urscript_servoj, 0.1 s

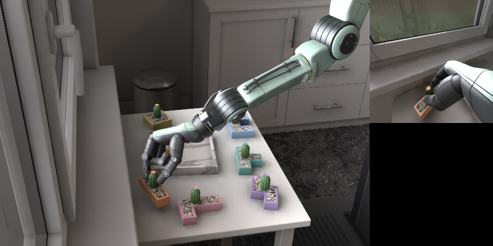R joints -18 14 61 -32 -28 95, 718 188 82, 43 50 -75, 76 -66 0, 7, tips 19 38 148, 21 75 150, 8 53 83, -13 48 74. Torso joints 753. Base. Camera 819 1171 851, -15 -84 -53, -98 18 0
servoj([-0.3176, 0.2525, 1.0690, -0.5553, -0.4857, 1.6641])
rq_move(240)
set_thumb([0.019, 0.038, 0.148])
set_index([0.021, 0.075, 0.150])
set_middle([0.008, 0.053, 0.083])
set_ring([-0.013, 0.048, 0.074])
set_torso([0.753])
set_base([0.000, 0.000, 0.0000])

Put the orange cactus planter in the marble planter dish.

servoj([-0.3001, 0.1992, 1.2178, -0.5337, -0.5942, 1.6513])
rq_move(255)
set_thumb([0.020, 0.046, 0.146])
set_index([0.022, 0.067, 0.147])
set_middle([0.008, 0.053, 0.080])
set_ring([-0.013, 0.049, 0.072])
set_base([0.000, 0.000, -0.0002])
